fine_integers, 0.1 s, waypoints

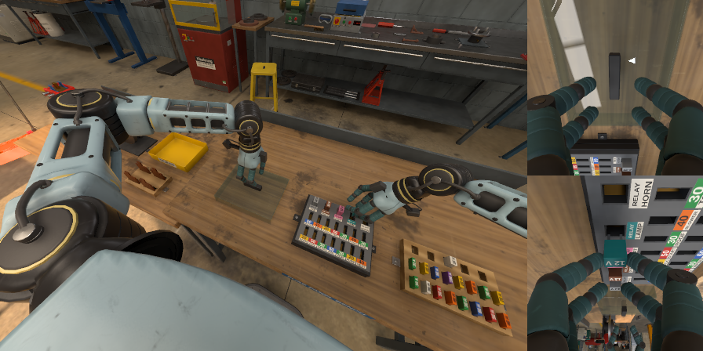R 477 -90 98, -3 45 -89, -100 -7 0, 20, tips 19 -18 131, 19 18 131, -19 14 130, -19 -16 130. L 425 242 113, 0 0 -100, 100 6 0, 38, tips 19 27 131, 19 -27 131, -19 -27 131, -19 27 131. Base. Camera 121 37 585, 54 29 -79, 47 -88 0
47715,-9032,9793,-20362,19009,4872,1974,1851,-1759,13119,1857,1834,13127,-1857,1410,13029,-1857,-1629,13024,42462,24215,11262,21481,22860,14,3806,1859,2723,13110,1857,-2702,13130,-1857,-2703,13130,-1857,2710,13127,0,0,0

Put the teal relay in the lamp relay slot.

47755,-9043,9485,-20216,19068,4938,464,1851,-1355,13018,1857,1163,12927,-1857,1236,12983,-1857,-1311,12928,42434,24148,11258,21490,22870,26,3785,1859,2696,13032,1857,-2731,13148,-1857,-2730,13147,-1857,2738,13144,-21,-24,-3
